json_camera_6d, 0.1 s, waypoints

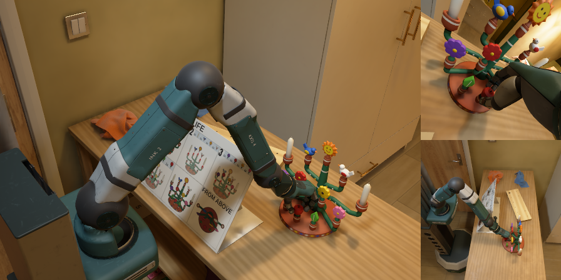R 263 203 1306, 6 75 66, 94 -27 22, 27, tips 16 25 125, 21 66 125, 4 68 125. Base. Camera 1015, 1 -80 -60
{"arm": {"position": [0.263, 0.203, 1.306], "rotation": [-0.343, -0.604, 0.719, 0.937, -0.272, 0.218], "gripper": 0.027, "thumb": [0.016, 0.025, 0.125], "index": [0.021, 0.066, 0.125], "middle": [0.004, 0.068, 0.125]}, "base": [0.000, 0.000, 0.000]}

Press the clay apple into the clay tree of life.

{"arm": {"position": [0.278, 0.190, 1.258], "rotation": [-0.351, -0.602, 0.717, 0.934, -0.277, 0.224], "gripper": 0.028, "thumb": [0.015, 0.025, 0.124], "index": [0.021, 0.068, 0.125], "middle": [0.004, 0.069, 0.125]}, "base": [0.001, 0.000, 0.000]}
